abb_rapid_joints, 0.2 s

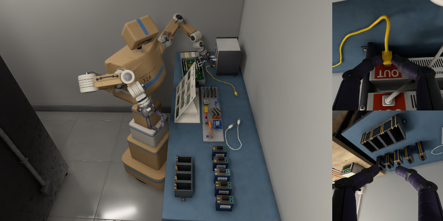R joints -12 126 36 116 -67 12 57, 432 -417 325, 56 -5 -83, 9 100 0, 25, tips 0 -21 146, 0 21 146. L joints 48 107 -73 120 -37 -23 35, 306 600 75, 48 26 -84, -45 89 1, 10, tips 0 13 146, 0 -14 146. Torso joints 544. Base. Camera 940 -1086 1248, -41 59 -69, 85 52 -6
T_ROB_R: MoveAbsJ [-12.4,125.9,35.7,115.8,-66.7,11.8,56.9], vmax, fine, tool0;
T_ROB_R: g_MoveTo 25.4;
T_ROB_R: Set_thumb [0.0,-21.2,145.9];
T_ROB_R: Set_index [0.0,20.8,146.5];
T_ROB_L: MoveAbsJ [48.3,107.5,-73.0,119.9,-37.2,-22.7,35.3], vmax, fine, tool0;
T_ROB_L: g_MoveTo 9.9;
T_ROB_L: Set_thumb [0.0,13.0,145.6];
T_ROB_L: Set_index [0.0,-13.5,145.9];
Set_torso [544.4];
Set_base [0.0,0.0,0.0];

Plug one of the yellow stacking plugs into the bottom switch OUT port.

T_ROB_R: g_MoveTo 25.1;
T_ROB_R: Set_thumb [0.0,-21.0,145.9];
T_ROB_R: Set_index [0.0,21.1,147.0];
T_ROB_L: MoveAbsJ [48.3,107.2,-72.7,119.5,-37.5,-22.6,35.2], vmax, fine, tool0;
T_ROB_L: g_MoveTo 0.0;
T_ROB_L: Set_thumb [0.0,-11.0,132.6];
T_ROB_L: Set_index [0.0,20.5,125.9];
Set_base [-0.1,0.0,0.0];
